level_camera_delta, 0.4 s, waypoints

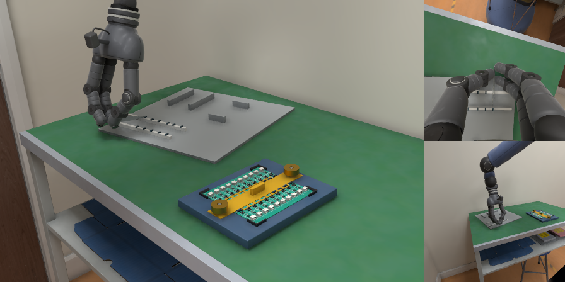R -218 358 927, -21 95 -25, -79 -2 61, 0, tips 0 -10 176, 15 9 178, -15 10 178. Camera 1189, -2 41 91, 100 5 0

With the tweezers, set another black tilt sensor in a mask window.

R509457487499502501500t500513494i500489495m500490496
